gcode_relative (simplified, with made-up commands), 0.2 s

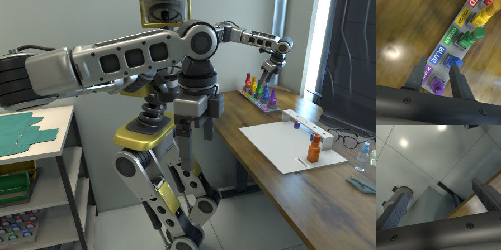R 282 -370 287, 0 0 -100, 0 100 0, 110. L 282 566 150, -38 24 -89, 53 85 1, 40. Base. Camera 451 -810 569, -36 82 -44, 92 38 -3

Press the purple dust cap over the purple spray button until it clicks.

T2 G91 G1 X21.6 Y-37.9 Z-0.2 A3.9 B5.4 C-16.6 S39.8
